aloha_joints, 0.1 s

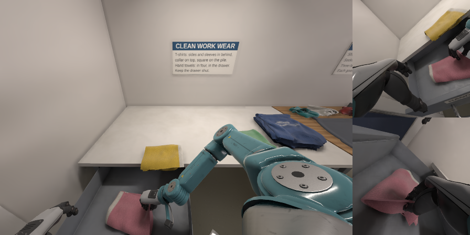R joints 67 51 -113 113 -12 -41 90, 425 -158 718, 16 8 -98, 86 49 18, 2, tips 15 34 125, 22 51 126, 4 52 127. L joints 81 43 -89 127 37 -66 61, 455 74 902, 7 -4 -100, -85 52 -9, 88, tips 15 5 125, 21 -98 125, 4 -98 126. Torso joints 274. Base. Head -45 30. Camera 145 -64 1354, 61 -61 -50, -71 -71 0
[1.413, 0.745, -1.547, 2.217, 0.648, -1.146, 1.067, 0.91, 0.015, 0.005, 0.125, 0.021, -0.098, 0.125, 0.004, -0.098, 0.126, 1.174, 0.888, -1.970, 1.973, -0.211, -0.710, 1.576, 0.02, 0.015, 0.034, 0.125, 0.022, 0.051, 0.126, 0.004, 0.052, 0.127, 0.274, 0.000, 0.000, 0.000, -0.785, 0.525]

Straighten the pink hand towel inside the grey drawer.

[1.413, 0.745, -1.547, 2.216, 0.649, -1.146, 1.067, 0.92, 0.015, 0.005, 0.125, 0.021, -0.098, 0.125, 0.004, -0.099, 0.125, 1.225, 0.858, -2.016, 1.954, -0.090, -0.712, 1.526, 0.00, 0.020, 0.075, 0.105, 0.018, 0.026, 0.112, 0.005, 0.037, 0.118, 0.274, 0.000, 0.000, 0.000, -0.784, 0.525]
